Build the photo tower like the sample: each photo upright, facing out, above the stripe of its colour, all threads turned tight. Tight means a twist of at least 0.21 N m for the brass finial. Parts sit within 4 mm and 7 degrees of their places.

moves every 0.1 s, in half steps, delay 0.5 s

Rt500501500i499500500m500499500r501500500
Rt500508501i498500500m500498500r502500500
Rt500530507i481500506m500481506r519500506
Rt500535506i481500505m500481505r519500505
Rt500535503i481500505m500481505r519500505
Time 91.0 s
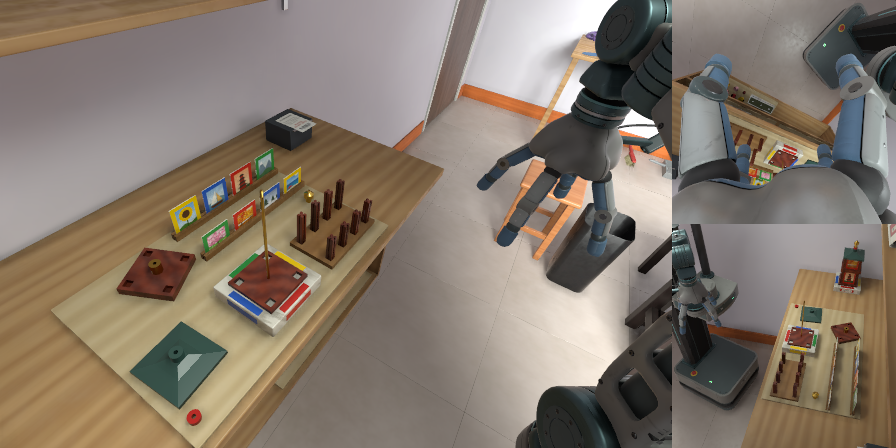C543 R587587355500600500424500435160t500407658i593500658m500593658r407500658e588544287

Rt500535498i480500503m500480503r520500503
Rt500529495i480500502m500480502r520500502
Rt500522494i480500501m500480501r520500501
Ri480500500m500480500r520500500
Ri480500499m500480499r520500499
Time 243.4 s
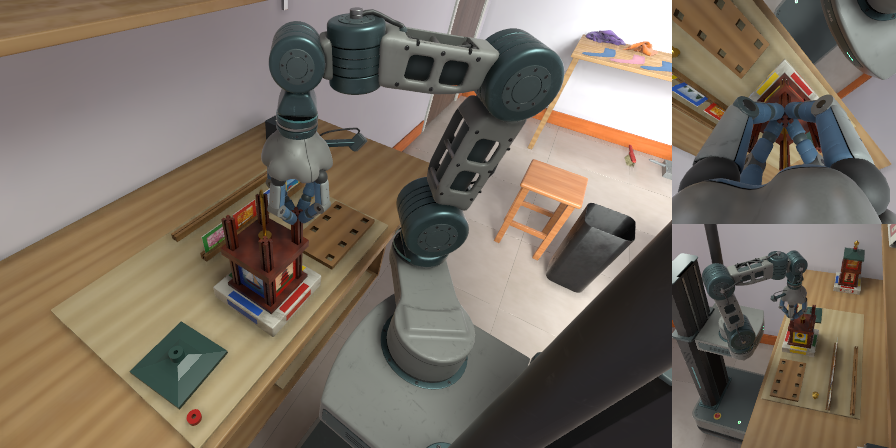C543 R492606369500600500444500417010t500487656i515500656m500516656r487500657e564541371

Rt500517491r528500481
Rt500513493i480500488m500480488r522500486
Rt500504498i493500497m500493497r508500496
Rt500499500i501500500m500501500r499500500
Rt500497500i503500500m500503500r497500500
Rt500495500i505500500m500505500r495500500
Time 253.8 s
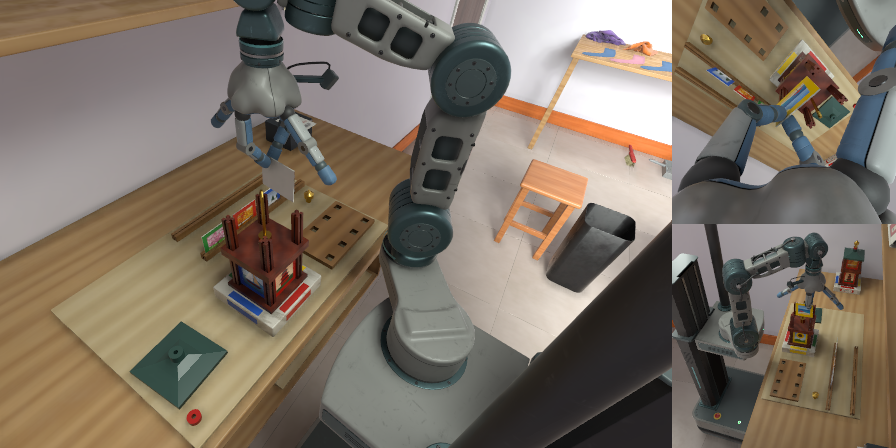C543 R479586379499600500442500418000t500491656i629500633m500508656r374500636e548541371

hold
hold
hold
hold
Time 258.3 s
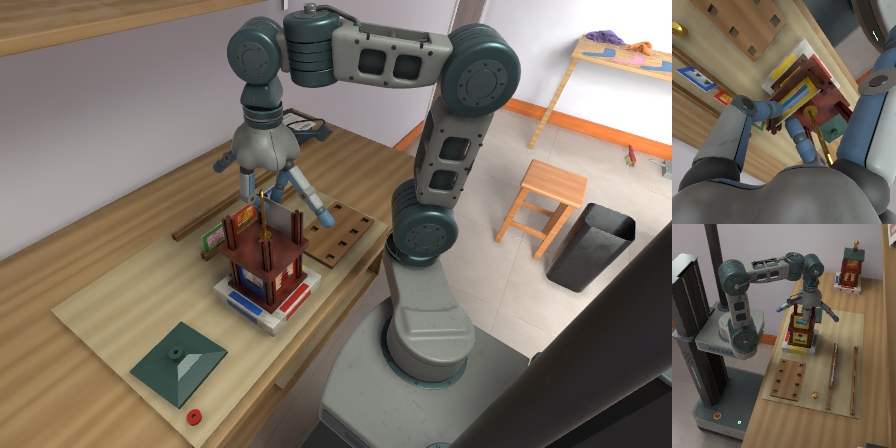C543 R479607377500600500444500417012t500484658i629500633m500516657r374500636e550541371

R500468517
R502478538
R503490561
R504514580
R503536589500504500500
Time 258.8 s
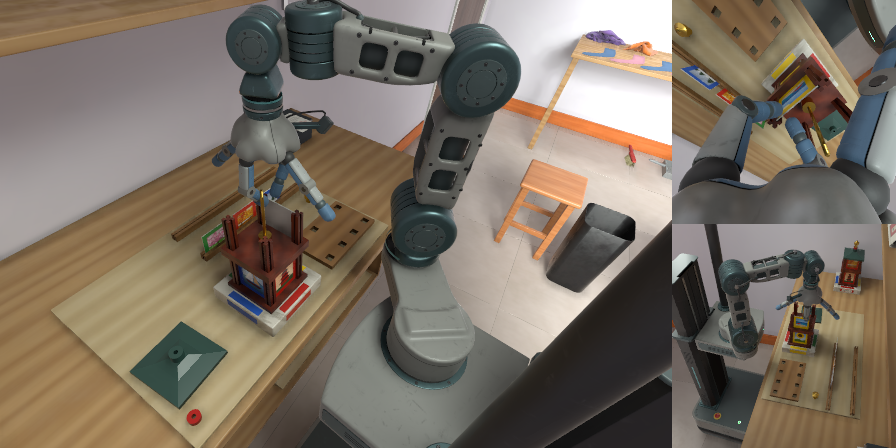C543 R479602378500600500444500417012t500484658i629500633m500516657r374500636e550541371

R501552590500520500500e485506523
R498560587501540502500
R495564579503564501500
R491564575503580501500
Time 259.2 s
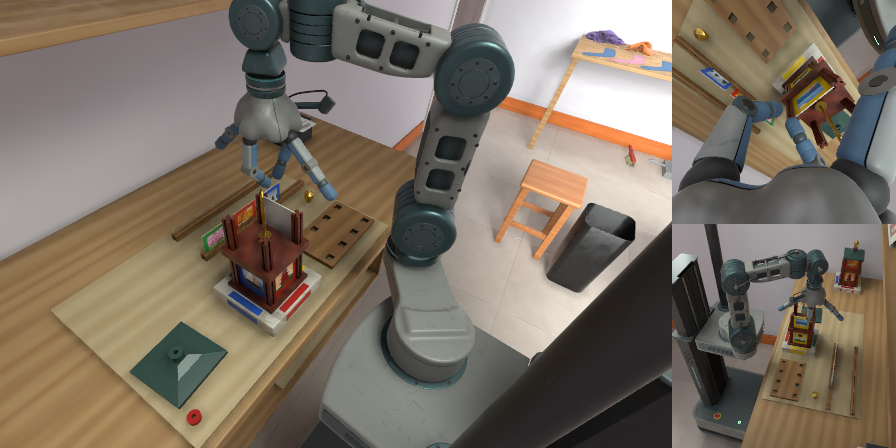C543 R479600389500600500445500417012t500484658i629500633m500516657r374500636e549541372

R489562569502588499500
R489560569500592500500
R486560568503594501500
R485560566503590501500
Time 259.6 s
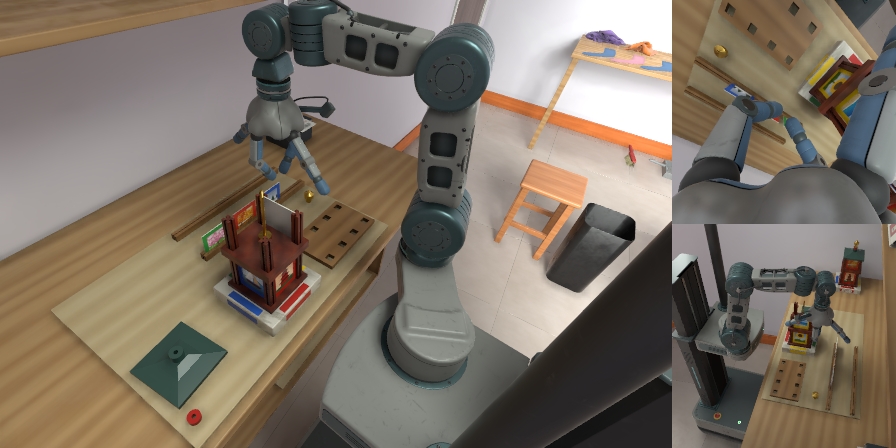C543 R479613410500600500420500441012t500484658i629500633m500516657r374500636e544542377

R486554562501582502500
R486550557499572503500e469526542
R486542546499556503500
R491536536498542501500
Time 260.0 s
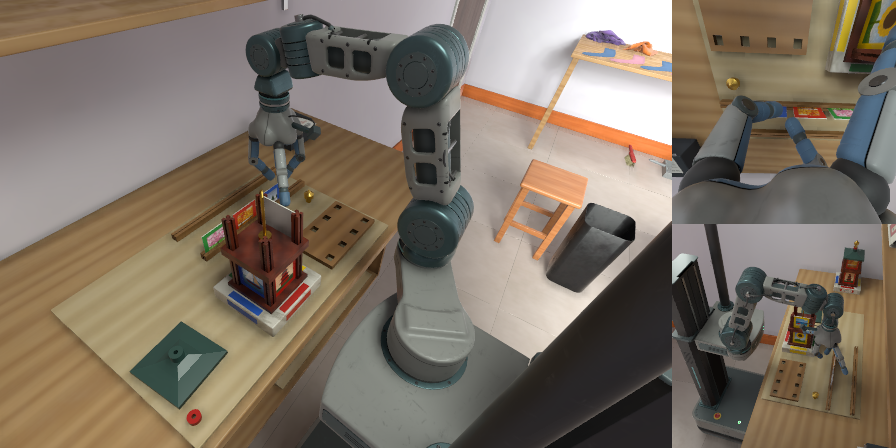C543 R477625422501600499400501495012t500484658i629500633m500516657r374500636e536545384

R493532520499524503500
R497534508499512503500
R501530502
R502526499
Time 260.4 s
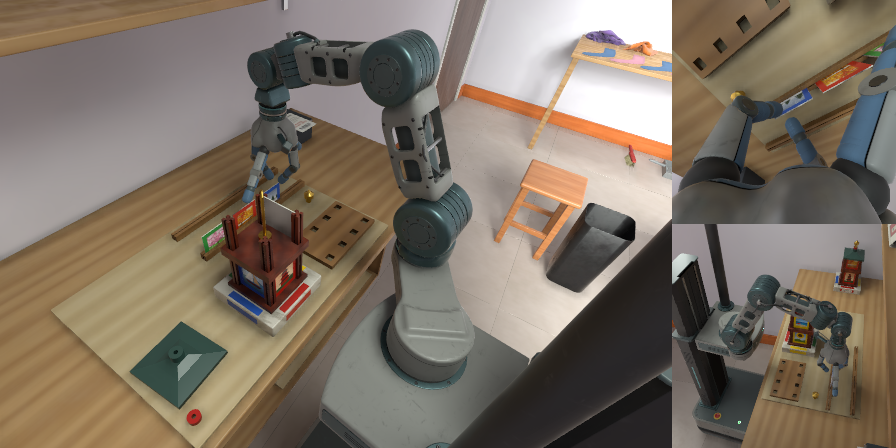C543 R474636435499600498413500549012t500484658i629500633m500516657r374500636e529550392

R500514500
hold
R500500500
hold
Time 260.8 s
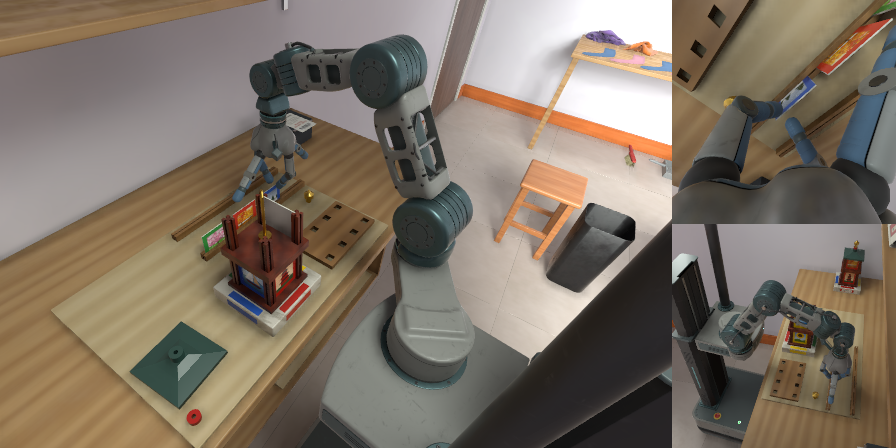C543 R473642437498600497418500557012t500484658i629500633m500516657r374500636e526552395

hold
Rt500508499m500495500
R500500500498500501500
Rm500495500
Rm500495499
Rm500496499
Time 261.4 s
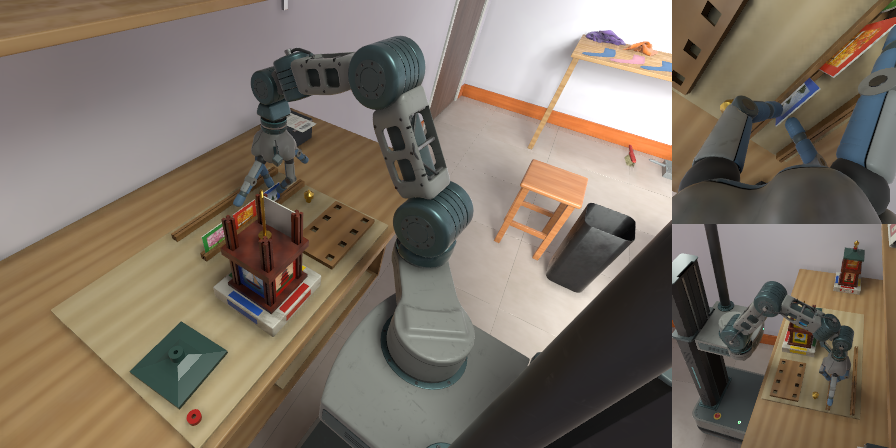C543 R473644437498600497417500556012t500484658i629500633m500516657r374500636e526553396

Rm500494498
Rt500502499m500492497
Rm500491497
Rt500503499m500491496
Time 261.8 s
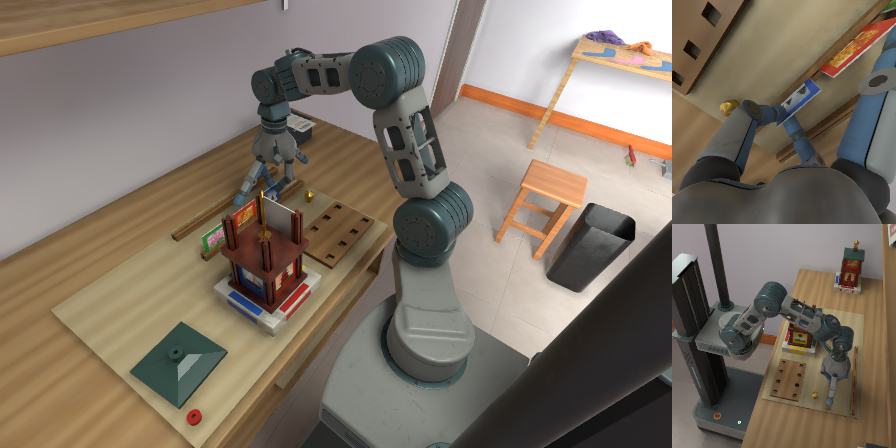C543 R473644437498600497417500556000t500492657i629500633m500511657r374500636e526553396

Rt500505498m500491495
Rt500506497m500494496
hold
hold
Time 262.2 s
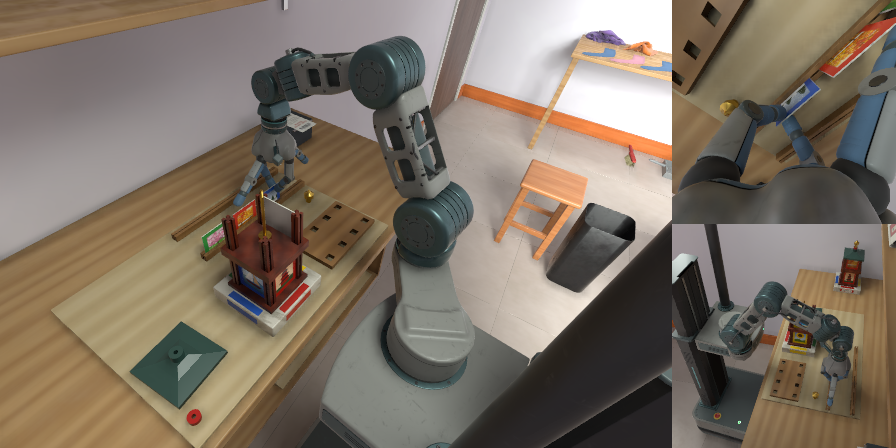C543 R473644437498600497417500556000t500491657i629500633m500508657r374500636e526553396

R500484500
R500468500
R502466495502504499500
R506472489502508499500
